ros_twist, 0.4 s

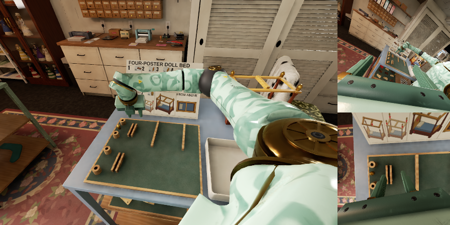R 575 -328 120, 25 -24 -94, -70 -71 0, 40. L 353 405 369, 49 -86 -14, -78 -51 35, 110. Base. Head -48 40. Camera 130 -63 546, 51 -57 -64, -74 -67 0

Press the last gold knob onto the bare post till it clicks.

right_twist: {linear: {x: 0.171, y: 0.118, z: -0.075}, angular: {x: 0.00, y: 0.00, z: 0.06}}
right_gripper: {position: 0.040}
left_twist: {linear: {x: 0.001, y: 0.001, z: 0.000}, angular: {x: 0.00, y: 0.00, z: 0.00}}
left_gripper: {position: 0.110}
cmd_vel: {linear: {x: 0.000, y: 0.000}, angular: {z: 0.000}}
head: {pan: 0.00, tilt: 0.00}
